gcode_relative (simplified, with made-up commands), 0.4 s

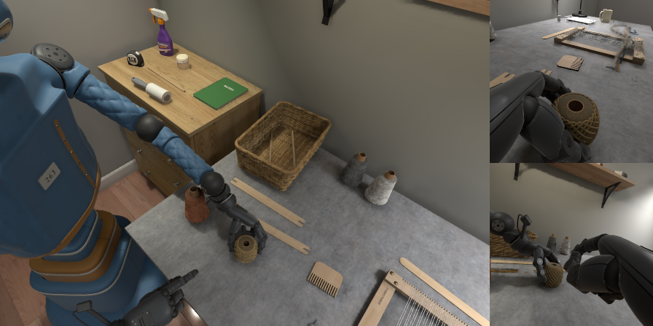R 490 -273 117, 32 64 -69, 81 20 56, 0, tips 35 77 94, 29 110 121, 6 40 65, -13 37 59. L 662 -125 37, 1 -65 -76, -100 -1 0, 65, tips 17 -7 123, 27 -89 125, 6 -89 124, -13 -40 64. Camera 632 -496 822, 2 68 -74, 100 1 4

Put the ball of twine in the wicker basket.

T2 G91 G1 X0.3 Y-0.5 Z24.6 A0.0 B0.0 C0.0 S47.3
T2 M100 (thumb) 0.6 -1.3 0.1
T2 M100 (index) 0.0 3.6 -0.1
T2 M100 (middle) 0.0 2.3 -0.1
T2 M100 (ring) -0.1 0.0 -4.0
